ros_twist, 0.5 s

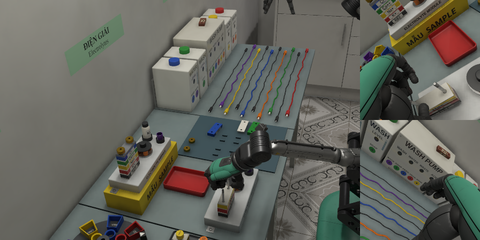R 518 -297 339, 0 0 -100, 100 0 0, 96, tips 15 -12 123, 21 106 124, 4 106 125, -13 107 122, -28 104 102. L 523 615 128, -1 -7 -100, -100 3 0, 22, tips 17 -21 107, 16 -73 109, 6 -43 74, -10 -40 64, -22 -40 57. Base. Camera 292 1412 929, 34 -76 -56, -93 -35 -8

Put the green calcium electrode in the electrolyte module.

right_twist: {linear: {x: 0.000, y: 0.000, z: 0.000}, angular: {x: 0.00, y: 0.00, z: 0.00}}
right_gripper: {position: 0.096}
right_thumb: {thumb_x: 0.000, thumb_y: 0.000, thumb_z: 0.000}
right_index: {index_x: 0.000, index_y: 0.000, index_z: 0.000}
right_middle: {middle_x: 0.000, middle_y: 0.000, middle_z: 0.000}
right_ring: {ring_x: 0.000, ring_y: 0.000, ring_z: 0.000}
right_little: {little_x: 0.000, little_y: 0.000, little_z: 0.000}
left_twist: {linear: {x: 0.000, y: 0.000, z: 0.000}, angular: {x: 0.00, y: 0.00, z: 0.00}}
left_gripper: {position: 0.096}
left_thumb: {thumb_x: -0.004, thumb_y: 0.063, thumb_z: 0.025}
left_index: {index_x: 0.009, index_y: -0.060, index_z: 0.022}
left_middle: {middle_x: -0.004, middle_y: -0.124, middle_z: 0.096}
left_ring: {ring_x: -0.006, ring_y: -0.121, ring_z: 0.117}
left_little: {little_x: -0.015, little_y: -0.124, little_z: 0.095}
cmd_vel: {linear: {x: 0.000, y: 0.000}, angular: {z: 0.000}}
